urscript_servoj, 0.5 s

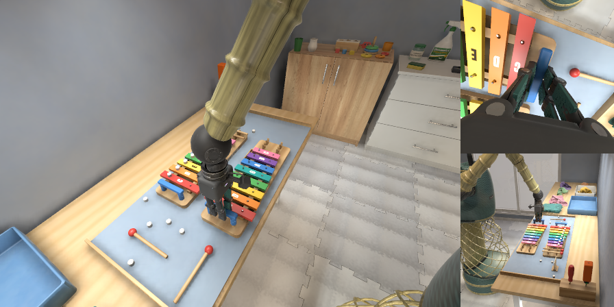R joints 135 -8 26 111 -28 -29 41, 630 47 82, -1 0 -100, -14 99 0, 17. Torso joints 593. Base. Camera 371 293 581, 50 -58 -64, -78 -62 -5
servoj([2.3587, -0.1355, 0.4570, 1.9380, -0.4871, -0.4984, 0.7224])
rq_move(217)
set_torso([0.593])
set_base([0.000, 0.000, 0.0000])

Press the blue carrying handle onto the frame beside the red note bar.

servoj([2.3386, -0.1566, 0.4398, 1.9403, -0.4904, -0.4593, 0.7334])
rq_move(236)
set_torso([0.592])
